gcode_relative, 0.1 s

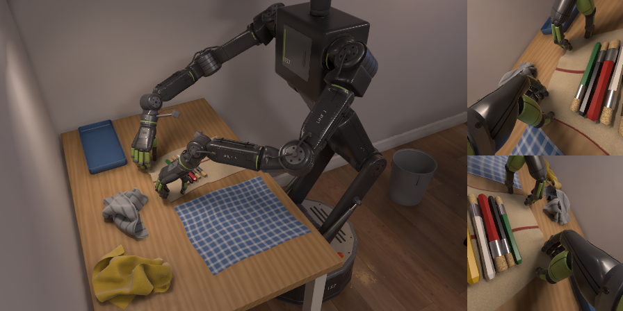R 607 -153 796, 1 1 -100, 63 77 2, 37, tips 15 20 124, 21 73 125, 4 73 125, -13 73 122, -27 76 109. L 578 38 798, 0 -1 -100, -88 47 -1, 37, tips 15 -21 124, 21 -73 126, 4 -73 125, -12 -73 122, -27 -75 109. Base. Camera 771 1011 1672, -31 -73 -60, -91 42 -4

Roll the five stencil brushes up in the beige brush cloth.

T1 G91 G1 X0.2 Y0.2 Z-1.3 A0.0 B0.0 C0.0 S37.3
T2 G91 G1 X-0.4 Y-0.4 Z-1.5 A0.0 B0.0 C0.0 S37.1
